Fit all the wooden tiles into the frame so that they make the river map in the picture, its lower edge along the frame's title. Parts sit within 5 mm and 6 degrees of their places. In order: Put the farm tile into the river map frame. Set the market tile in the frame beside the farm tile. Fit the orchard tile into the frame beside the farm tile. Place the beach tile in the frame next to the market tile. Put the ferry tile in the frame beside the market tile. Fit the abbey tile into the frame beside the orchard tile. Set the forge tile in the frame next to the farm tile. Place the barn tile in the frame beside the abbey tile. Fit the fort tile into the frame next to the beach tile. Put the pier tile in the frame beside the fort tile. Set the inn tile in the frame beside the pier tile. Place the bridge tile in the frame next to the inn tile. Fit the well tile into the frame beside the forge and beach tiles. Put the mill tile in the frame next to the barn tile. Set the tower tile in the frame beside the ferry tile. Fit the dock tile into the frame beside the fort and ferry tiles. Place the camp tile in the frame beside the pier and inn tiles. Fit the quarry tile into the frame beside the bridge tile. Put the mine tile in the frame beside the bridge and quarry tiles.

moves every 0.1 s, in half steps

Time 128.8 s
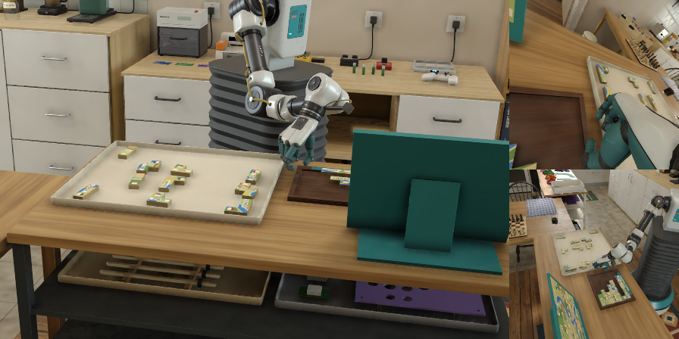C520 R534662689502600501427502432023t516521606i516573608m507544574r490540566l479539560e515640773

R417500443499560502500
R412502452499560502500
R410502460501560503500
R410502474500556504500
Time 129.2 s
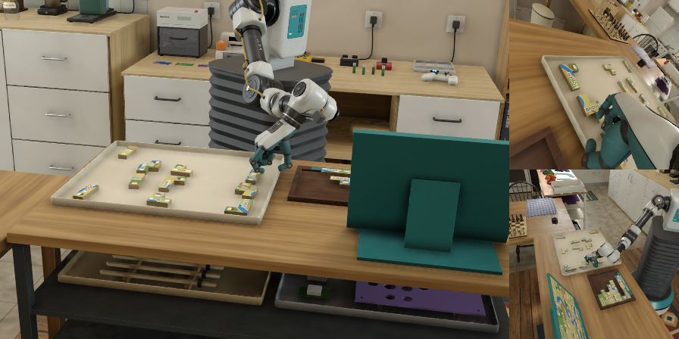C520 R515661680501600500405501468023t516521606i516573608m507544574r490540566l479539560e513630763

R420500490501546503500
R443502497499532502500
R470500501499516502500
R493502501499506502500
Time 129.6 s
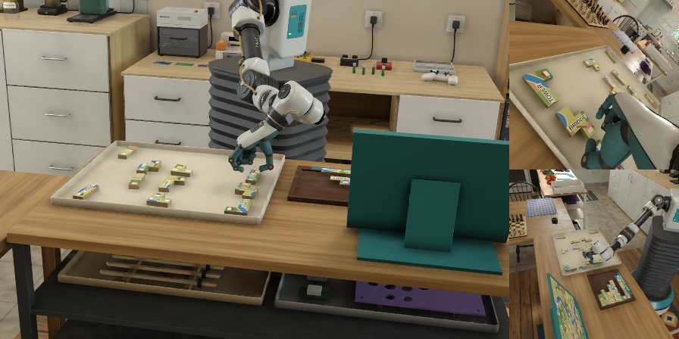C520 R504661680500600500401500487023t516521606i516573608m507544574r490540566l479539560e509626759

R501502498
hold
hold
hold
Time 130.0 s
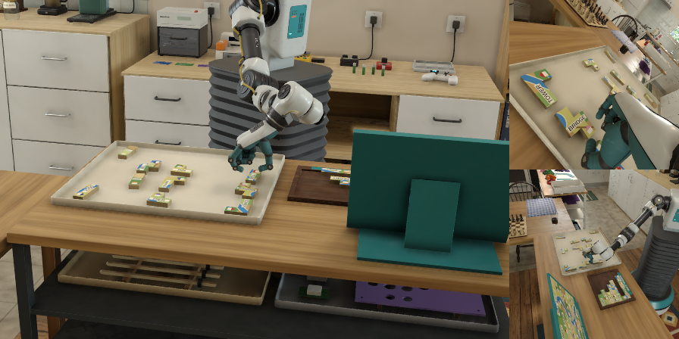C520 R504661680500600500401500488023t516521606i516573608m507544574r490540566l479539560e509626759

hold
hold
hold
R503502495
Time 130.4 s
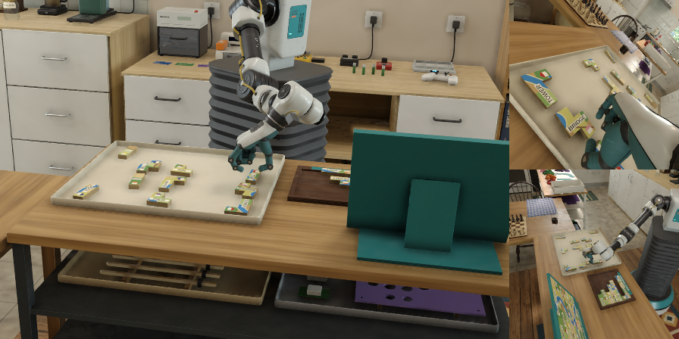C520 R504661680500600500401500488023t516521606i516573608m507544574r490540566l479539560e509626759

hold
R504502497
hold
hold
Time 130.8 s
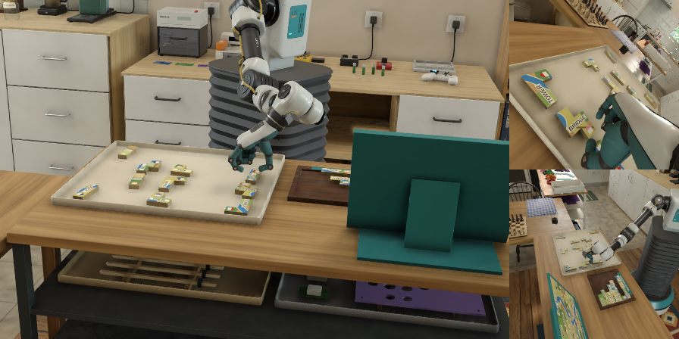C520 R504661680500600500401500488023t516521606i516573608m507544574r490540566l479539560e509626759

B502499497
B509496487
B519492474
B528488461
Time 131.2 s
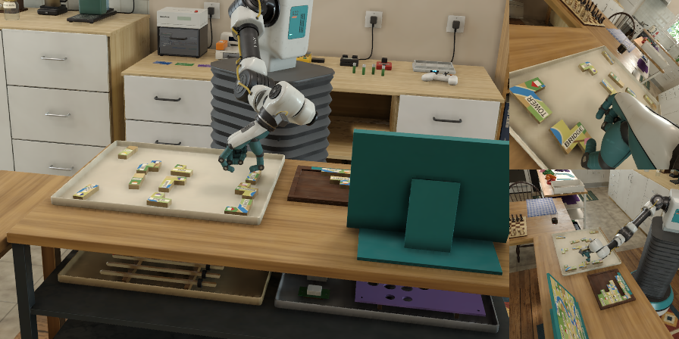C520 R496661677500600499400500493023t516521606i516573608m507544574r490540566l479539560e507626756

B535484451
B540481444
R500502496 B542480441
B542480441
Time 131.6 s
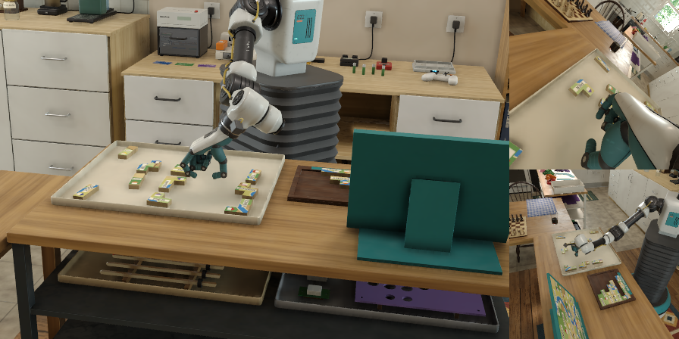C520 R472662665500600500400500510023t516521606i516573608m507544574r490540566l479539560e496626743

B539482444
B535484450
B529488460
B520492473
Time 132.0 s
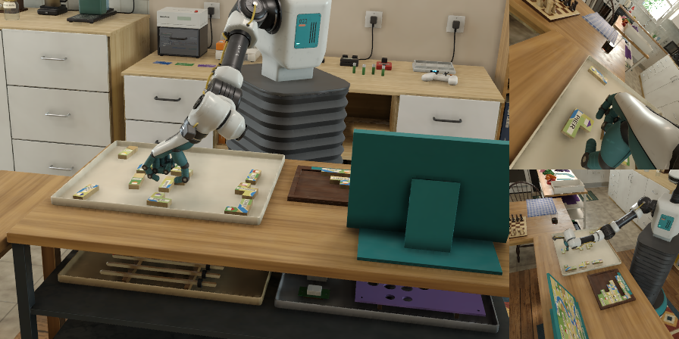C520 R451662659500600500403499524023t516521606i516573608m507544574r490540566l479539560e482627734

B508497488
hold
R503498506500500500500
hold
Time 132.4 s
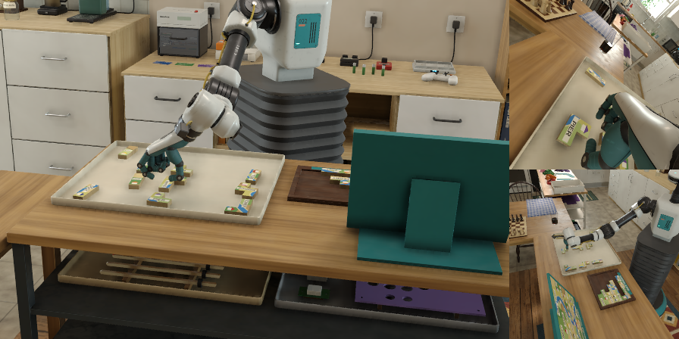C520 R449661660500600500403500525023t516521606i516573608m507544574r490540566l479539560e481627734

hold
hold
hold
R498508504
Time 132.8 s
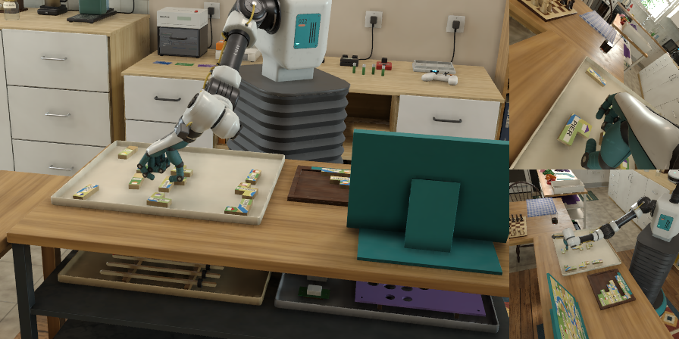C520 R449662660500600500403500525023t516521606i516573608m507544574r490540566l479539560e481627733

R494516503
R489524503
R488524505
R488528505
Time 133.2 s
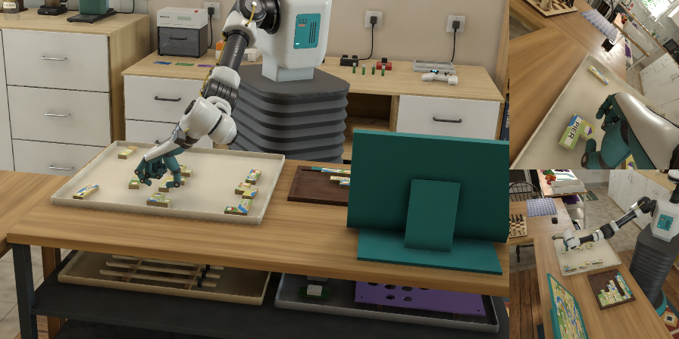C520 R447666660500600500403500524023t516521606i516573608m507544574r490540566l479539560e480627734

R491528504
R496530503
R501528503
R501522503
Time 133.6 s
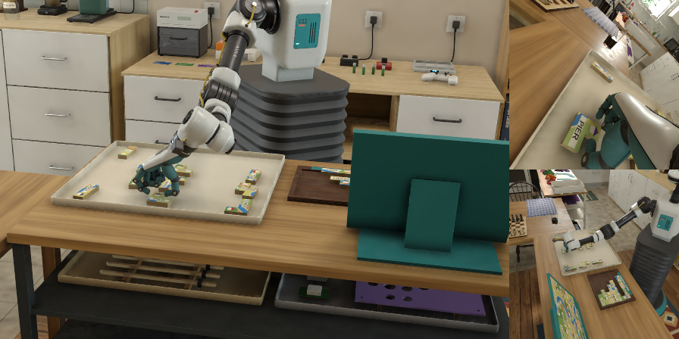C520 R446672661500600500403500525023t516521606i516573608m507544574r490540566l479539560e480628735

R502514501
hold
hold
hold
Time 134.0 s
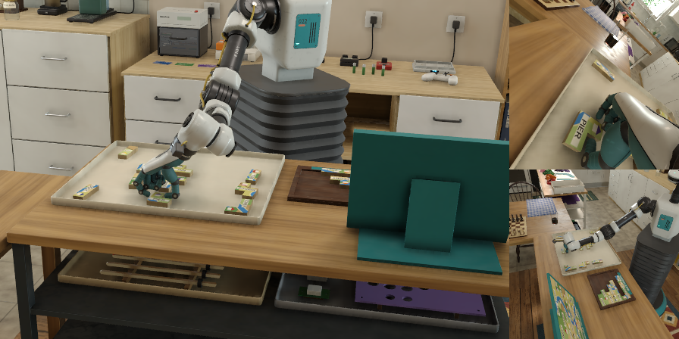C520 R446673660500600500403500525023t516521606i516573608m507544574r490540566l479539560e481629735

Rt501512500i501488500
hold
Ri501489500
Rt500499500i500499499
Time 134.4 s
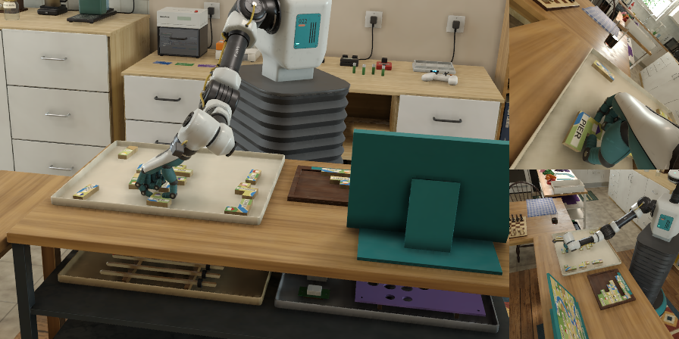C520 R446673660500600500403500525012t516527607i517566609m507544574r490540566l479539560e481629735

Rt500500498i501495496m500500498r500500498l500500498
Rt501504496i502491494m500500497r500500497
Rt501507496m500500497l501500497
R501500503t501510497i502489496m500500497r500500497
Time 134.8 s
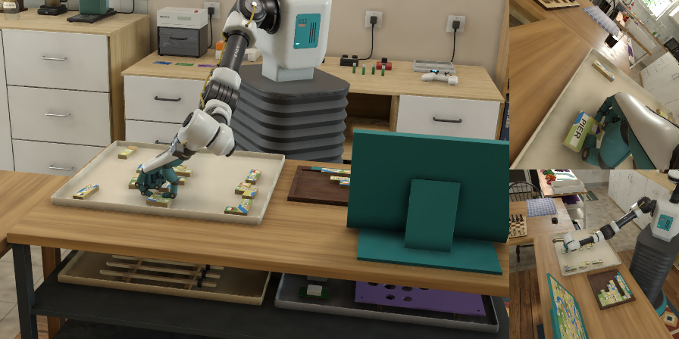C520 R446673660500600500403500525012t518527606i518565607m507544571r490540563l479539557e481629735

Rt500509497m500500497r500500497l501501497
Rm500500497
Rt500509496m500500497r500500497l500500498
Rm500500497l500500498
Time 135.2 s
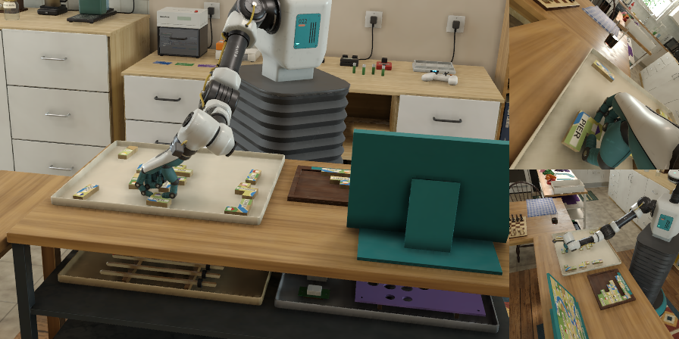C520 R446673660500600500403500525012t518527607i518565608m507544567r491540560l479540554e481629735

Rm500500497r500500497l500500498
R500500504
R499500506m500500497r499501498l500501498
R499500506
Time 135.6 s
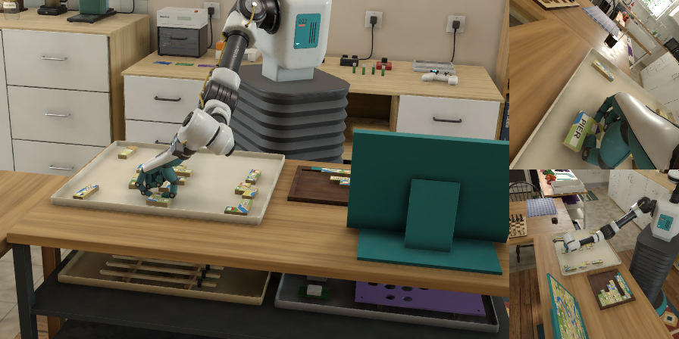C520 R446673661500600500403500525012t518527607i518565608m507544564r490541557l479541552e480629735

hold
Rm500501499r500502499l500501499
hold
hold
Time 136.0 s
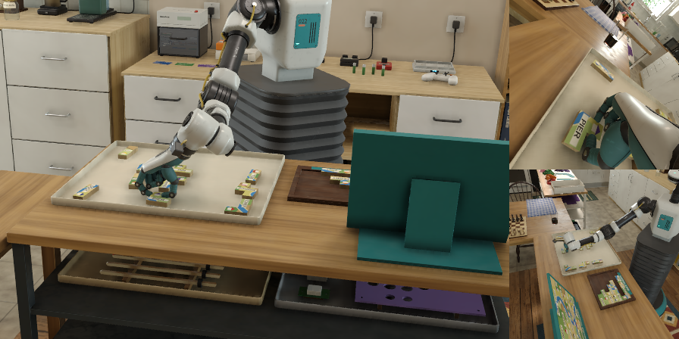C520 R446673661500600500403500525013t518527607i518565608m507545562r490542556l478542551e480629736

R501488503
R501474503
R504460500498494499500
R513454496500484500500
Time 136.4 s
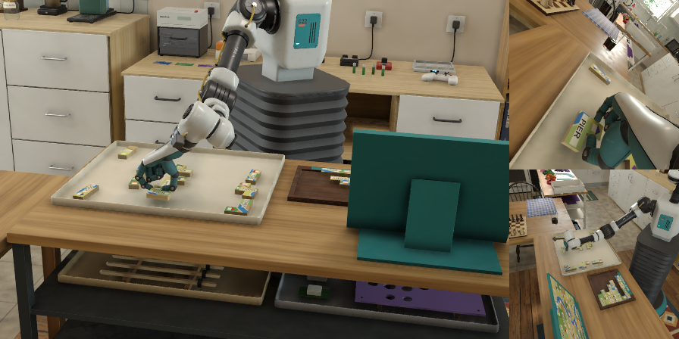C520 R446667661500600500402500522013t518527607i518565608m507545562r490542556l478542551e479629736

R531456489500466500500
R547464484500448500500
R558482483500436500500
R560494484500432500500
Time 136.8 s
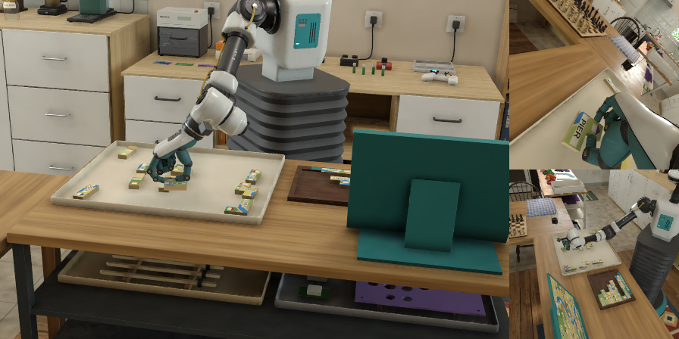C520 R456661657500600500401500485013t518527607i518565608m507545562r490542556l478542551e478632739

R562500485500430500500
R564500486500430500500
R565500491500430500500
R566500494501430498500
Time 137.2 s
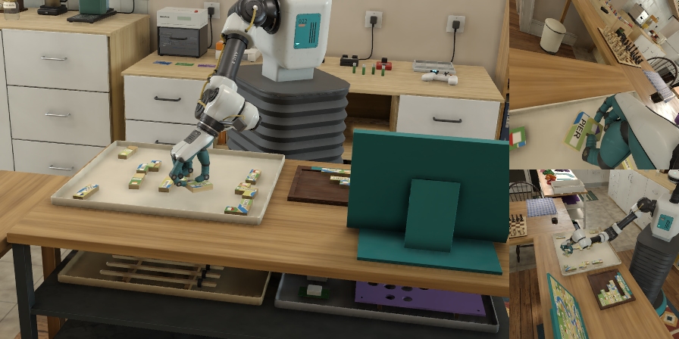C520 R468661655499600501420500440013t518527607i518565608m507545562r490542556l478542551e477638745

R567502496499430497500
R567502496499430497500
R568500499500430500500
R569500502500430500500
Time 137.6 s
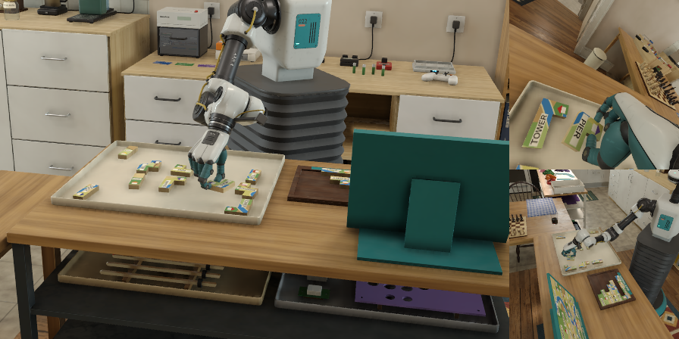C520 R482661654499600501458501409013t518527607i518565608m507545562r490542556l478542551e476641749

R571500507500430500500
R570500509499430497500
R571500512499430497500
R571502514501430498500
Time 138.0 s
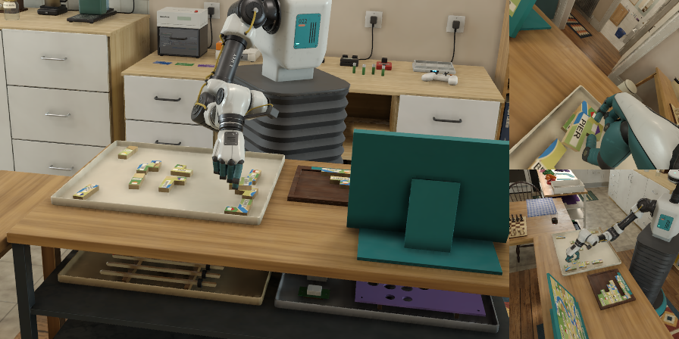C520 R496661655499600500506500400013t518527607i518565608m507545562r490542556l478542551e474642751

R575500516500430500500
R575500516500430500500
R575500521501430498500
R576500523501430498500
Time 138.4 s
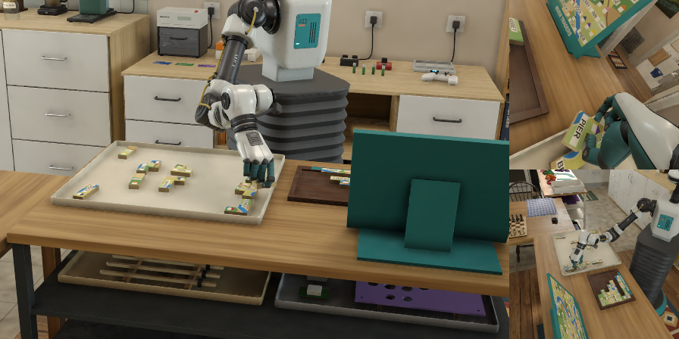C520 R511661659499600500553501415013t518527607i518565608m507545562r490542556l478542551e477642750

R576500528501430498500
R579500530500430500500
R578500531500430500500
R579500534500430500500
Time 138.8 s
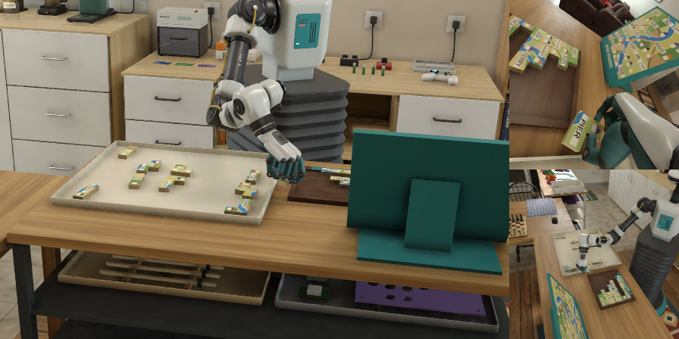C520 R527662664499600500587501450013t518527607i518565608m507545562r490542556l478542551e485641746

R580500537500430500500
R581500540500430500500
R578500540500434500500
R568500538500442500500
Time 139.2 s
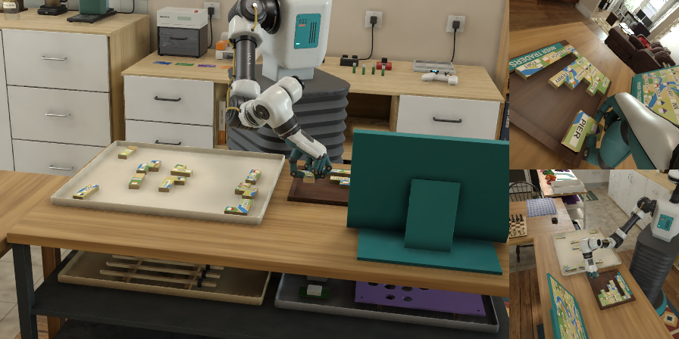C520 R543661672499600499600501496013t518527607i518565608m507545562r490542556l478542551e499639743

R549500527501460498500
R526500516500478500500
R510500507
hold
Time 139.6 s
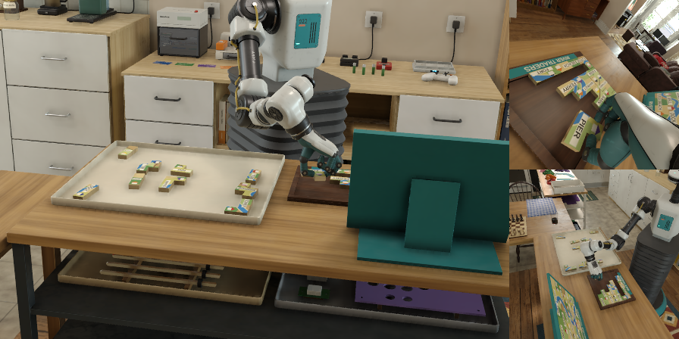C520 R548661674499600498599501510013t518527607i518565608m507545562r490542556l478542551e506638741

hold
hold
B498506495
B494517487
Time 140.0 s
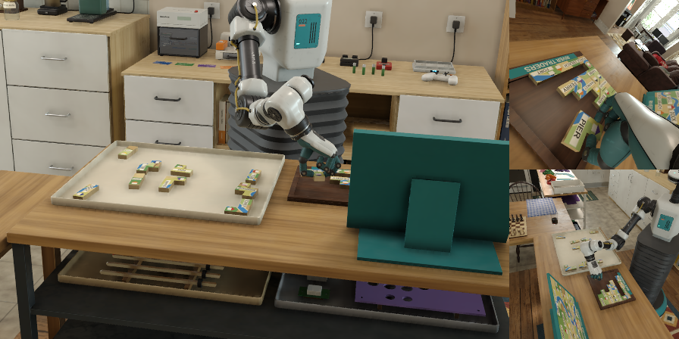C520 R547662675499600499600501509013t518527607i518565608m507545562r490542556l478542551e506638742

R503498506500500500500 B490529478
R505498507 B487539471
B486546465
B485551461
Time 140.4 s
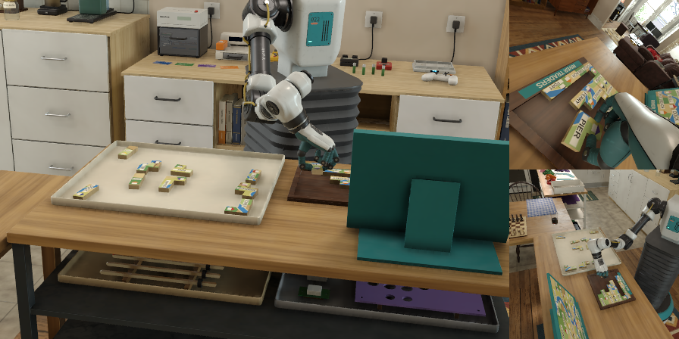C520 R548661688499600499600501500013t518527607i518565608m507545562r490542556l478542551e511638756

B484552460
B484550461
B486544466
B488537472
